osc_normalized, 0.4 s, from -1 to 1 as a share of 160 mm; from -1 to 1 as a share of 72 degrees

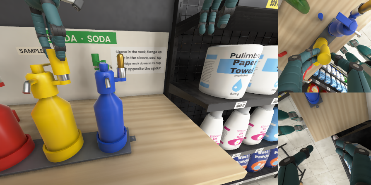R 497 -194 367, 0 1 -100, 98 -18 0, 59, tips 0 -39 145, 12 38 147, -12 37 147. L 459 192 299, 0 1 -100, -66 -75 0, 25, tips 0 22 144, 12 -19 145, -12 -22 146. Base. Camera 201 -1 300, 93 -1 -37, -1 -100 0

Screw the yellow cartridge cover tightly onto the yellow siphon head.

[0.000, 0.000, 0.000, 0.000, 0.000, 0.000, 0.05, 0.000, 0.000, 0.000, 0.000, 0.000, 0.000, 0.000, 0.000, 0.000, -0.006, 0.002, -0.001, -0.002, 0.007, -0.630, 0.84, 0.000, 0.000, 0.000, 0.000, 0.000, 0.000, 0.000, 0.000, 0.000, 0.000, 0.000, 0.000]
